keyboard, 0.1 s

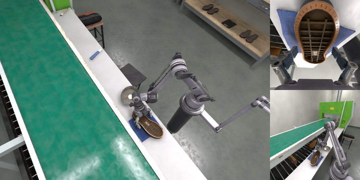R 162 1084 426, 34 88 -32, 68 0 73, 104. Camera 1115, 7 84 53, 100 -9 0

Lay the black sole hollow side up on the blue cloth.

> r1 z2
